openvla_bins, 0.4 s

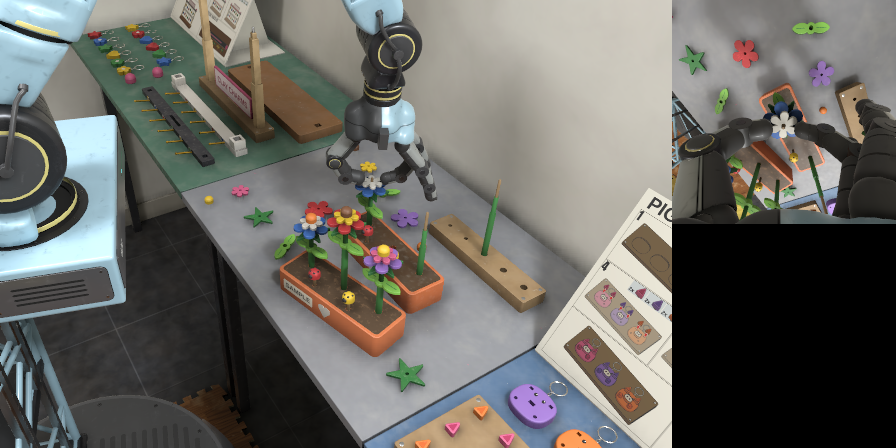R 64 -75 1130, -4 71 70, 100 -1 7, 26, tips 0 -26 158, 30 100 173, 0 23 160, -30 100 174. Camera 794, 2 -78 -63

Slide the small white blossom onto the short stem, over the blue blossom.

128 127 127 128 128 128 51 128 124 128 128 132 126 128 132 129 128 132 126
